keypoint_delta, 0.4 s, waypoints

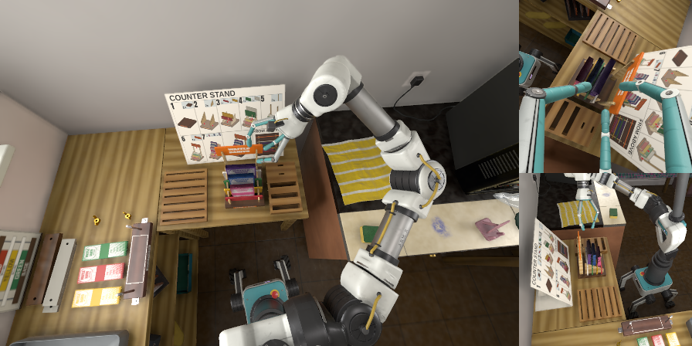R -4 587 312, -51 86 -5, -7 2 100, 53, tips 0 -33 200, 28 16 200, -28 16 199. Camera 890, 0 93 37, 100 0 0

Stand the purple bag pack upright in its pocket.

R524442503503499463498501536t500482500i516509500m484509500
